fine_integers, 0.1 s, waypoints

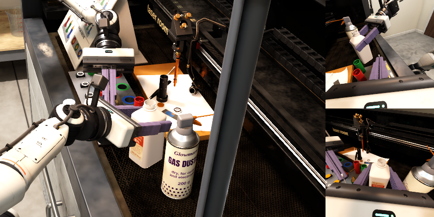R 569 63 106, 64 67 -37, 72 -69 0, 60. L 460 130 74, 14 -88 -45, -99 -15 0, 1. Base. Camera 559 -793 726, 2 82 -57, 100 3 8
56867,6270,10576,-21036,-8947,-14283,6012,45971,12987,7426,16831,-14393,10362,138,0,0,0

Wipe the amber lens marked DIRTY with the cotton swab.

56875,6299,10614,-21044,-8939,-14244,4800,44335,12657,7334,16846,-14404,10363,0,-40,6,-3
